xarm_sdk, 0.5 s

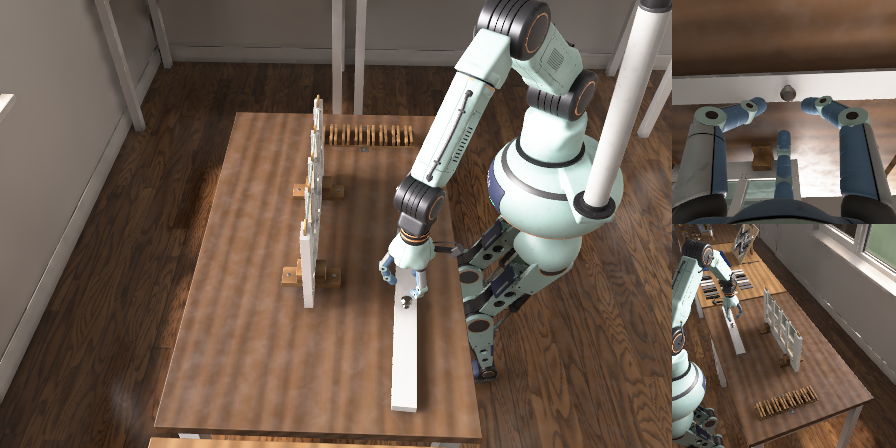R 343 374 107, 0 -2 -100, 60 80 -2, 46, tips 0 -31 146, 27 16 146, -27 15 147. Base. Camera 483 1149 1097, 1 -69 -72, -100 -2 0
arm.set_servo_cartesian([342.8, 374.5, 106.6, -179.1, 0.4, 143.2])
arm.set_gripper_position(274)
arm.move_thumb(0.0, -31.3, 146.3)
arm.move_index(26.5, 15.6, 146.4)
arm.move_middle(-26.6, 15.4, 146.7)
base.move(0.0, 0.0, 0.0)

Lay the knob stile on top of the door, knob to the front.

arm.set_servo_cartesian([339.6, 380.1, 86.7, -180.1, 0.2, 145.4])
arm.set_gripper_position(276)
arm.move_thumb(0.0, -31.8, 146.4)
arm.move_index(26.6, 15.6, 146.3)
arm.move_middle(-26.5, 15.8, 146.5)
base.move(0.0, 0.2, 0.0)
